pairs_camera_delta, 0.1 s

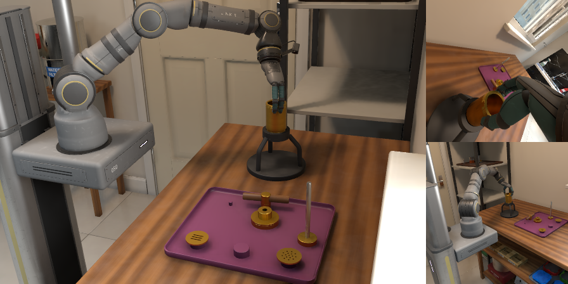R 169 -98 1269, 6 91 42, 0 42 -91, 48, tips 13 9 105, 18 69 105, 3 69 105. Base. Camera 636, -5 -91 -42

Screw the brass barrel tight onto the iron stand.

position x=-2 y=-1 z=+1 rotation rx=+0.4 ry=+10.1 rz=+4.9 grip=-15 thumb thumb_x=+1 thumb_y=+24 thumb_z=-4 index index_x=-1 index_y=-14 index_z=-2 middle middle_x=+0 middle_y=-10 middle_z=-2 | base forward=+0 left=+0 turn_left=+0.0
